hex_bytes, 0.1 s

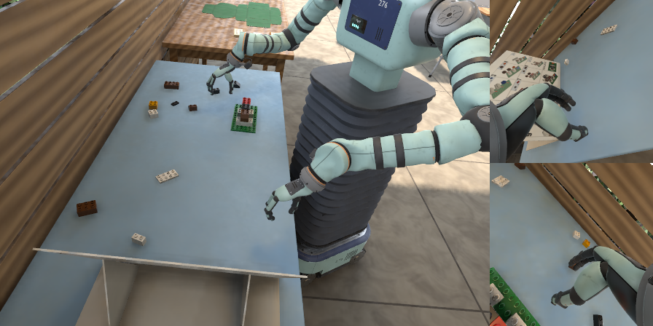R -39 607 1133, 8 99 -8, -99 7 -9, 59, tips 13 4 105, 18 76 106, 3 76 105. L 146 617 544, 0 100 0, 96 0 29, 41, tips 12 -12 104, 18 -66 105, 3 -66 106. Base. Camera 1448, 6 65 76, 100 -9 0

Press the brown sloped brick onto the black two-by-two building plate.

7B48F385B7DB7D877862F8008337FF8018108058008268038008008008008008007D0800800800800800800800800800800800800
